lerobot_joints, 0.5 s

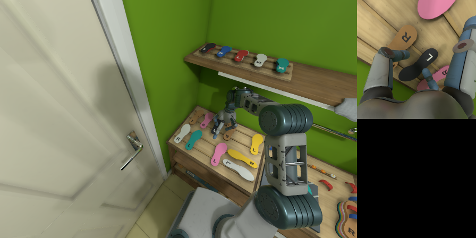R joints 20 -58 41 82 1 58 -49, 579 224 829, 0 -1 -100, 6 100 -1, 52, tips 0 -35 157, 124 0 138, 0 35 157, -124 0 138. Torso joints 528. Base. Camera 4 207 1495, 53 35 -77, 55 -83 0
{"j1.pos": 19.7, "j2.pos": -57.6, "j3.pos": 41.0, "j4.pos": 81.6, "j5.pos": 0.7, "j6.pos": 58.1, "j7.pos": -49.4, "grip.pos": 32, "thumb_x.pos": 0.0, "thumb_y.pos": -35.2, "thumb_z.pos": 157.5, "index_x.pos": 123.8, "index_y.pos": 0.0, "index_z.pos": 138.3, "middle_x.pos": 0.0, "middle_y.pos": 35.4, "middle_z.pos": 157.0, "ring_x.pos": -124.1, "ring_y.pos": 0.0, "ring_z.pos": 138.0, "t1.pos": 528.1, "forward.pos": 0.0, "left.pos": 0.0, "turn_left.pos": 0.0}

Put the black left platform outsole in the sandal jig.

{"j1.pos": 15.5, "j2.pos": -54.7, "j3.pos": 45.6, "j4.pos": 74.7, "j5.pos": 0.7, "j6.pos": 60.0, "j7.pos": -48.1, "grip.pos": 32, "thumb_x.pos": 0.0, "thumb_y.pos": -35.4, "thumb_z.pos": 157.5, "index_x.pos": 124.1, "index_y.pos": 0.0, "index_z.pos": 138.0, "middle_x.pos": 0.0, "middle_y.pos": 35.8, "middle_z.pos": 157.1, "ring_x.pos": -124.0, "ring_y.pos": 0.0, "ring_z.pos": 138.1, "t1.pos": 528.7, "forward.pos": 0.0, "left.pos": 0.0, "turn_left.pos": 0.0}
